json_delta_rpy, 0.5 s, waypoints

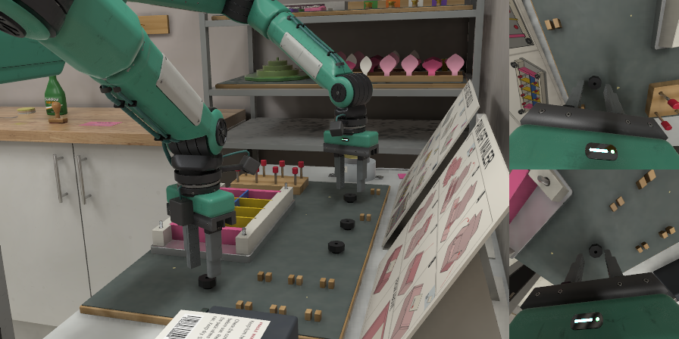R 465 -59 873, 0 0 -100, 88 -48 0, 40. L 621 406 875, 0 0 -100, -94 34 0, 40. Base. Camera 800 -799 1231, -31 92 -25, 95 31 -4

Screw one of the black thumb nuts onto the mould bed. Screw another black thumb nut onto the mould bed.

{"right": {"position": {"x": 3.9, "y": 0.5, "z": -17.2}, "rotation": {"roll": 0.0, "pitch": 0.1, "yaw": -0.5}}, "left": {"position": {"x": -0.5, "y": 1.6, "z": -18.7}, "rotation": {"roll": -0.1, "pitch": 0.1, "yaw": 0.5}}, "base": {"forward": 0.0, "left": 0.1, "turn_left": 0.0}}
